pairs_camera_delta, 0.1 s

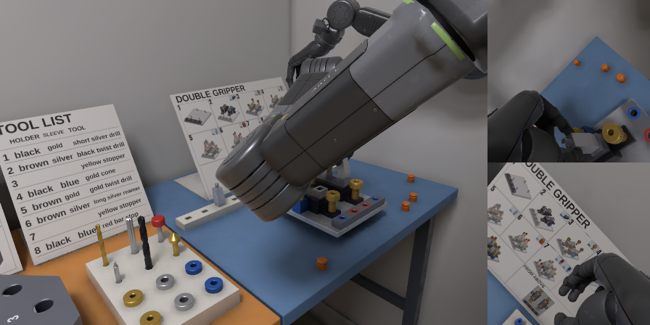R 163 -200 991, 5 93 36, -80 -18 57, 20, tips 15 29 124, 24 64 126, 6 65 125, -10 41 66, -21 39 59. L 225 -10 805, -6 89 46, -76 26 -60, 6, tips 16 -31 124, 15 -61 125, 6 -45 63, -10 -43 56, -22 -42 51. Base. Camera 425, -4 -93 -36

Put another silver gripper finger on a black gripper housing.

R: position x=+0 y=+0 z=+0 grip=+1 thumb thumb_x=+0 thumb_y=+0 thumb_z=+0 middle middle_x=+0 middle_y=-1 middle_z=+0 ring ring_x=+0 ring_y=+0 ring_z=-1 little little_x=+0 little_y=+0 little_z=+0 | L: position x=+1 y=+4 z=+2 rotation rx=+0.1 ry=+0.0 rz=+0.0 grip=-6 thumb thumb_x=+2 thumb_y=-18 thumb_z=-6 index index_x=+3 index_y=+18 index_z=-7 middle middle_x=+0 middle_y=+0 middle_z=+0 ring ring_x=+0 ring_y=+0 ring_z=+0 little little_x=+1 little_y=+0 little_z=+1 | base forward=+0 left=+0 turn_left=+0.0
